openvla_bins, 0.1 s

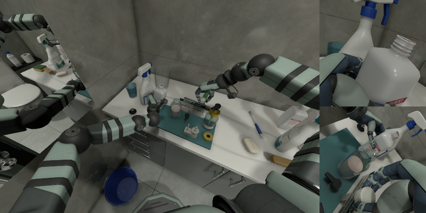R 216 -37 603, 1 66 75, -89 -34 32, 22, tips 13 20 104, 20 54 105, 6 56 105, -9 36 47. L -2 -59 710, 56 -30 78, 76 55 -33, 58, tips 14 -5 104, 17 -76 105, 3 -76 105, -11 -75 102. Base. Head -12 48. Camera 606, 0 -67 -75

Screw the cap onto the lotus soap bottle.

128 128 128 128 128 128 23 128 128 128 128 128 128 128 128 128 128 128 128 128 128 129 127 132 123 138 128 128 128 128 128 128 128 128 128 128 128 128 128 128 128 128 128
